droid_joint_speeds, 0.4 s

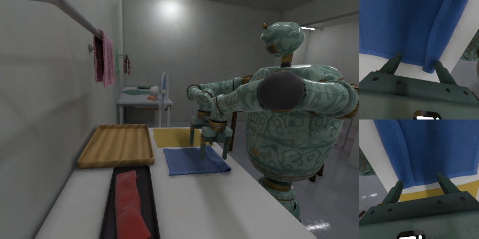R joints 86 32 -87 122 113 -111 35, 386 -92 53, 3 1 -100, 100 0 3, 86. L joints 107 22 -109 117 113 -85 30, 386 57 51, 1 -1 -100, -100 -1 -1, 86. Torso joints 298. Base. Camera 692 702 386, -23 -94 -26, -97 22 6

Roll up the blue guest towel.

[0.01, 0.01, -0.05, 0.33, -0.03, -0.03, 0.34, 0.22, 0.07, -0.03, -0.04, 0.34, -0.13, 0.03, 0.37, 0.22, -0.002, 0.000, 0.000, 0.000]
